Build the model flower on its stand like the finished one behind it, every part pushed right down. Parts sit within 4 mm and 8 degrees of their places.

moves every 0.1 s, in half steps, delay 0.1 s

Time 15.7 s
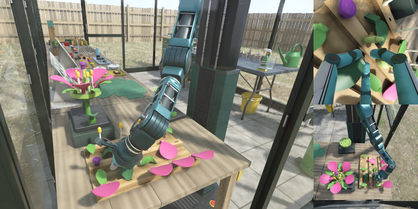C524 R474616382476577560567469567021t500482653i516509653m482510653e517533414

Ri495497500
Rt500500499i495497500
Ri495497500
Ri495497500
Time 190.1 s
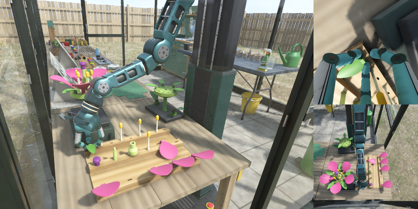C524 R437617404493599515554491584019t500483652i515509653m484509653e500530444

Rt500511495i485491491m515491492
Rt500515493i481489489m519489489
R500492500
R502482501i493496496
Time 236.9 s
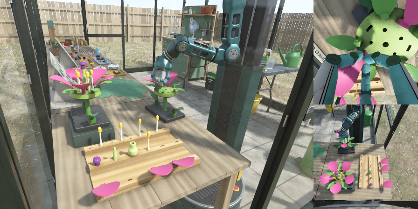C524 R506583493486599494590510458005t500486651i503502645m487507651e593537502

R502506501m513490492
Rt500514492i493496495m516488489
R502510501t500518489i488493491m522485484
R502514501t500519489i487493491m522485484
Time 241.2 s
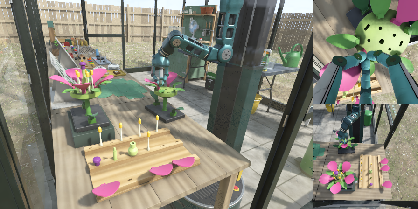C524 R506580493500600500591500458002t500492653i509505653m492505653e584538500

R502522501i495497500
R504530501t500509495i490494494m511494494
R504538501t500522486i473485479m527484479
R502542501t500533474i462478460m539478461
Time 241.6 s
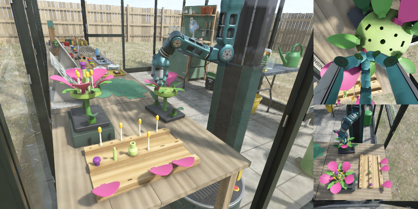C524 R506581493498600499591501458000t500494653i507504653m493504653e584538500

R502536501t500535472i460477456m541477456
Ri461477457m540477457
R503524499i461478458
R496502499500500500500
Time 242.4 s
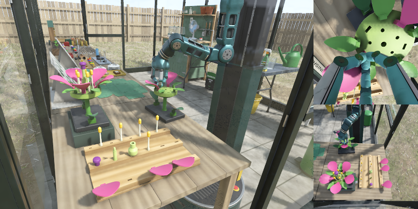C524 R505583493498600500591502458000t500495652i506503652m495503652e585538500

R500500500
R502492501t500529478i466480466m535480466
R503480503t500508491i486492486m515491486
R508464503t500485499i510506498m490506498
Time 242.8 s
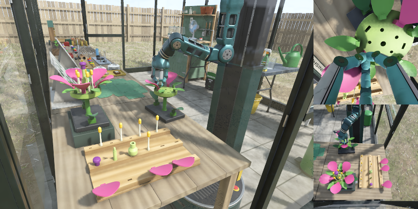C524 R505582493498600500591502458000t500495652i506503652m495503652e585538500

R511452498500496500500t500479501i518510501m482510501
R521446476502486501500t500480502
R531446450501476503500t500488502
R535458432501468503500i505503501
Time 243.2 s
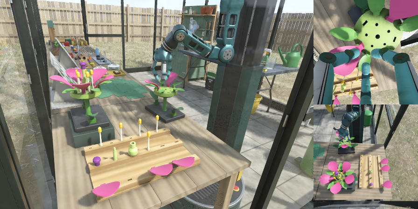C524 R509571490497600500593503464032t500475652i521512652m480512652e586538501

R535476426500464500500
R536496424501464498500
R534510425499464497500
R532522424499464497500
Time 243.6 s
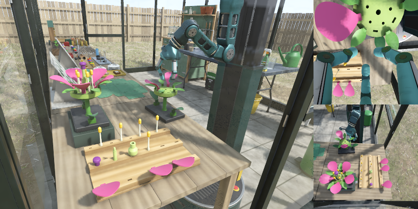C524 R516567476496600500599504486037t500472653i523513653m477513653e587538503

R529528425499464497500
R531532426499464497500
R529534425499464497500
R529534425499464497500
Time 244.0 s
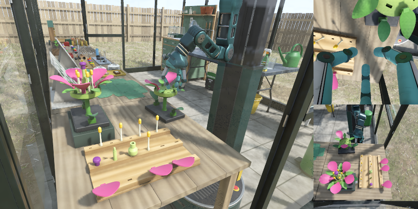C524 R523573459498600500599502516037t500472653i523514653m477513653e587538505

R530534424499464497500
R532534424499464497500
R532534424499464497500
R532534424499464497500
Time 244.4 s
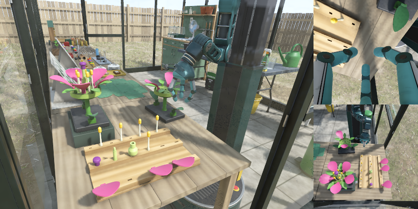C524 R530581443500600500591500541037t500472653i523514653m477513653e584538503

R532536424498464499500
R534536425498464499500
R534536423498462499500
R532534422500464500500
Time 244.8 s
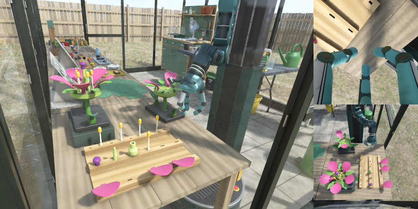C524 R537588426500600500577500564037t500472653i523514653m477513653e580538497

R534534425500464500500
R532532429498466499500
R529528436498470499500
R518516462498482499500
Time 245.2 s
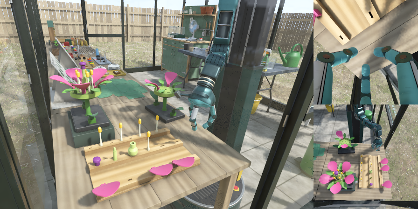C524 R543595413500600501560499580037t500472653i523514653m477513653e577537488

R507506488
R500500500
hold
hold
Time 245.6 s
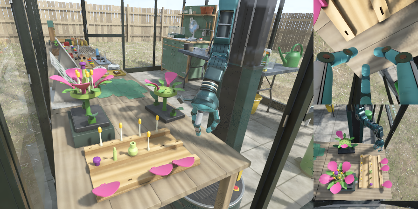C524 R546597407500600500553500585037t500472653i523514653m477513653e576537485

hold
B503500500
B513500500
B527500500
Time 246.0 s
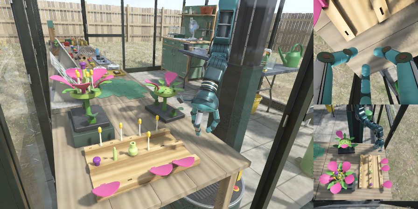C524 R546597407500600500554500584037t500472653i523514653m477513653e576537485

B540500500
B551500499
B559500499
B563500499
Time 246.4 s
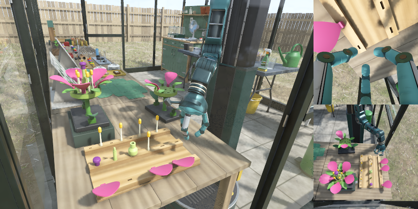C524 R530597397500600500554500584037t500472653i523514653m477513653e564537476

B563500500
B559500500
B552500500
B543500499
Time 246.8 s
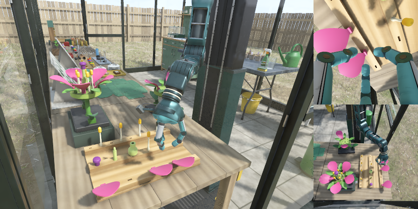C524 R508597382501600500554500584037t500472653i523514653m477513653e542537462

B531500499
B517500500
hold
hold
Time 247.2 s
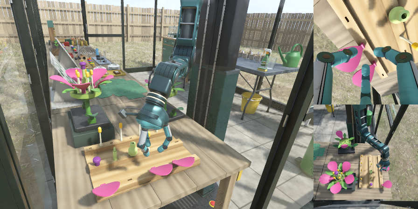C524 R498597376501600500554499584037t500472653i523514653m477513653e530537454

hold
hold
hold
hold
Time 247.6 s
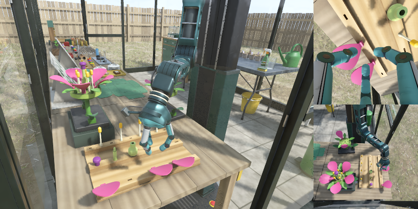C524 R500597377500600500554500584037t500472653i523514653m477513653e530537454

hold
hold
hold
hold
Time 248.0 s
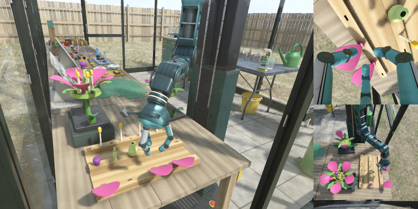C524 R499597377500600500554500584037t500472653i523514653m477513653e530537454

hold
hold
hold
hold
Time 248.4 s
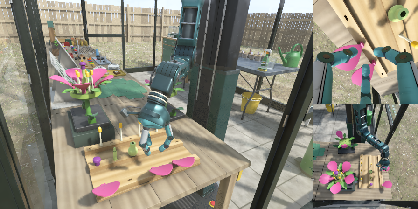C524 R499597376500600500554500584037t500472653i523514653m477513653e530537454

R500524500
R498550499
R496564499
R497564497
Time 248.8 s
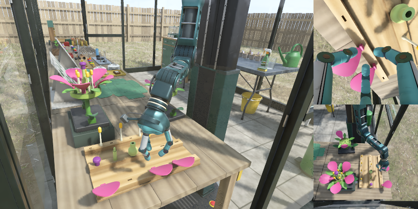C524 R499604376500600500554500584037t500472653i523514653m477513653e530537453

R501556498
R501544498
R504530495
R505520493
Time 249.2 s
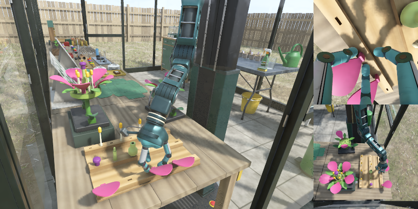C524 R499615376501600500554499584037t500472653i523514653m477513653e529536450

R504510495
hold
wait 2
Rt500506500i495497500m505497500
Rt500512500i490494500m510494500
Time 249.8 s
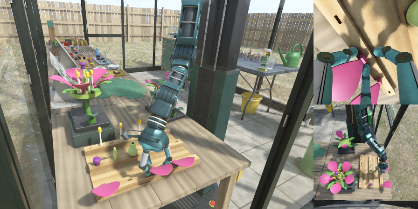C524 R500617375500600500554500584037t500472653i523514653m477513653e529536448

Rt500512500i489494500m510494500
Rt500505498i494496497m506496497
Rt500501500i498499500m501499500
Rt500504498i496498498m505497497
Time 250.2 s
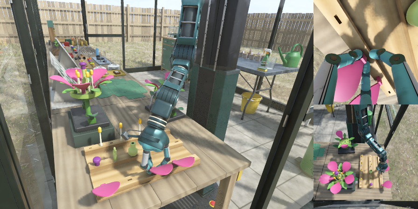C524 R500617375500600500554500584017t500483653i514508652m485509653e529536449

Rt500511497i490494496m512493495
Rt500515493i483490490m519489490
R500494500t500516492i484491490m520488488
R500484500i490494493
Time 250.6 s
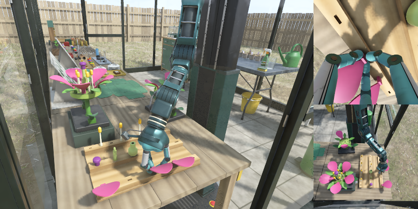C524 R500617375500600500554500584008t500485652i505503648m486508652e529536449

R500470500t500514493i494496496m518489489
R498454499t500509496i499500500m512493494
R495442509500504500500
R487432525502514501500t500508496
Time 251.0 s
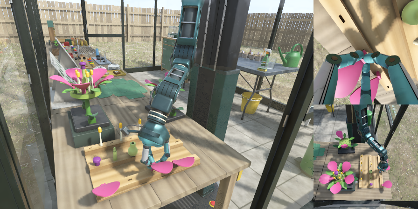C524 R500611375500600500554500584006t500486652i504502647m487508652e529536450

R477436545502524501500i498499499
R470450559502534501500
R465464566502538501500t500510496i496498498m513492493
R465472568502540501500m513492493
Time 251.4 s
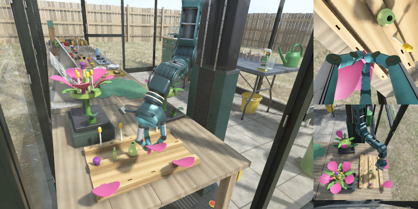C524 R495598383500600500567500575006t500486652i504503648m487507652e531537458

R467476569504538501500m512492493
R470480570504538501500t500508496i498499499m511493494
R474482571503538503500t500507497i499500500m509494495
R475482574503540503500t500505497i501501501m507495496
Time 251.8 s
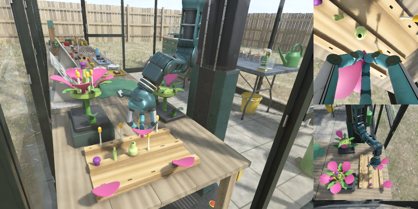C524 R488592398500600502585499553006t500486652i504502648m487507652e533538465

R477484575504540501500t500504498i502501501m506495497
R477486575504538501500i502501501m505496497
R482486574504538501500m505496497
R486488574504538499500t500506498i499500500m507495497
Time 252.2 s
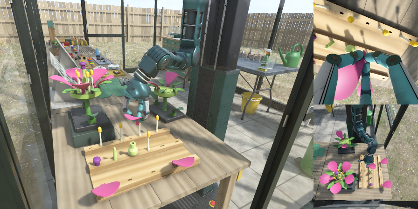C524 R483589414499600503596500526008t500485652i506503649m487508652e537538471

R490490575504538499500t500506497i498499499m508494496
R494492576504538499500t500507497m508494496
R500494577506538500500t500506497i499500499m507495496
R505496574507538498500t500505498i501501501m506495497
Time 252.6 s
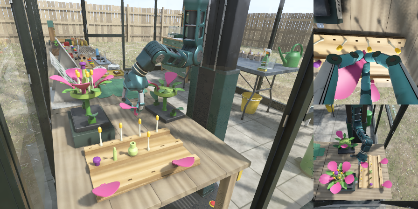C524 R481587430501600505600499498007t500486652i506503649m487508652e541538475

R510498574505538498500t500504498m506495497
R510496572505540498500m505496497
R510494572504540499500i501501500m505496497
R508488571504538501500t500504498m505496497
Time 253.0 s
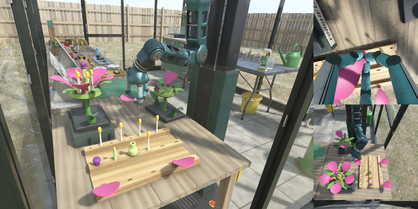C524 R482586444504600508596498474008t500485652i506504649m487508653e546537478

R505482570504538501500m505496497
R495472566503538503500t500506497i499499499m507495496
R486462563502538507500t500508496i496498498m509493495
R479456563501538509500t500509496i494497497m511492494
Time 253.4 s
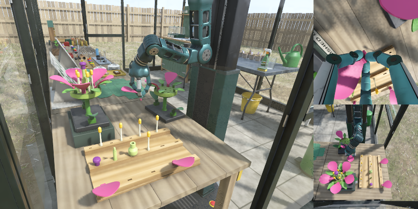C524 R483582460505600508583500444009t500485652i507504649m487508652e551536477

R479452563500536511500t500510495i494497496m512492493
R483450564500536511500i496498497m512492493
R489452564502536511500i497498498m512492493
R499458568502538511500t500509496m512492494
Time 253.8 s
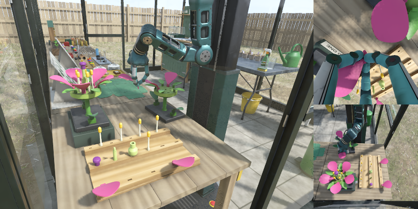C524 R479572474500600506565505424006t500486652i504502647m487507652e550537472

R513466569502538513500t500510495m512491493
R525476571500536513500i496498498m512491493
R539486569500536511500m512491493
R549494565501538509500t500509496m511491493
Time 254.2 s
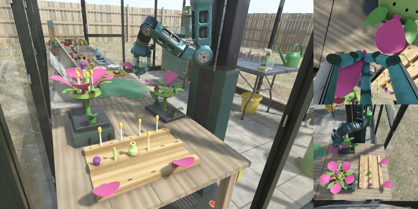C524 R480565488493599507541509409006t500486652i504503648m487507652e552537468

R556502556501538509500i497498498m511492493
R563510548501538509500m511492494
R567516539501536509500t500508496m510492494
R568522529499536508500i498499498m510492494
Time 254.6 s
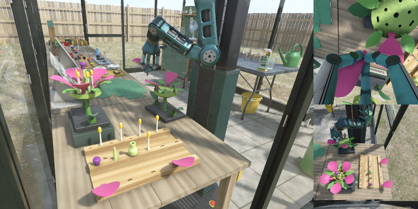C524 R492565501488599509514511401006t500486652i504503648m487507652e560534461

R562524518499532508500t500505498i502501501m506494497
R550522508500524506500m506494497
R533516501499516502500i500500501m506494496
R515508501t500506497m507494496
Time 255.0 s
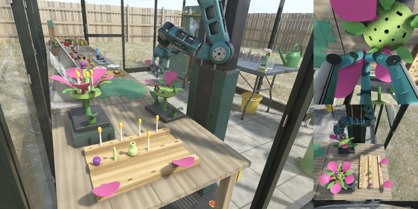C524 R504569505485598511491510401007t500485652i506503648m487507652e568530451

Rm507494496
Rt500505498i501500500m506494497
Rm505495497
R500514500498502499500m505495497
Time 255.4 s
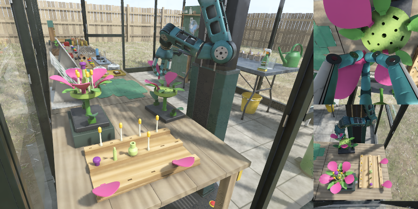C524 R506570505485598511487509401007t500485652i506503649m487507652e568529449

R500540500493506495500m505495497
R498554499489506494500m505495496
R498550499493504495500m506495496
R499532502496502499500m506494497
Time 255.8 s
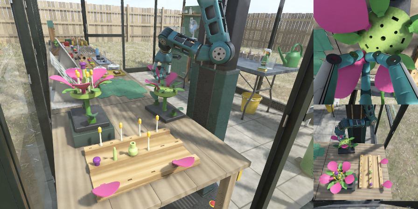C524 R506577505488599507485505401008t500485652i506504649m487508652e566530450

R500514500t500507497i498499499m507493496
Rt500508496i497498498m508492495
Rm508492495
Ri498499499m508493495
